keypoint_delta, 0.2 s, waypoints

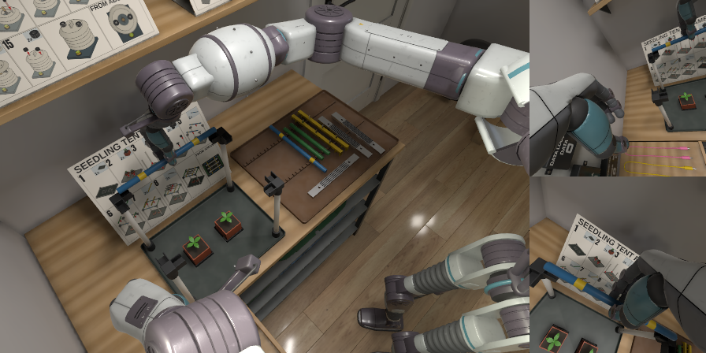R -252 675 530, 15 97 -17, -65 23 73, 9, tips 22 43 153, 34 72 155, 11 73 154. L -160 566 113, 0 100 0, 92 0 -39, 36, tips 21 -30 154, 34 -86 155, 9 -86 154. Base. Camera 1003, -1 82 57, 100 1 0

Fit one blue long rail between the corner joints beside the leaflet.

R501500500493503507505498493t506537484i497481493m497484492 L500500500497499501505499498t500501500i500499500m499500500 B500500500
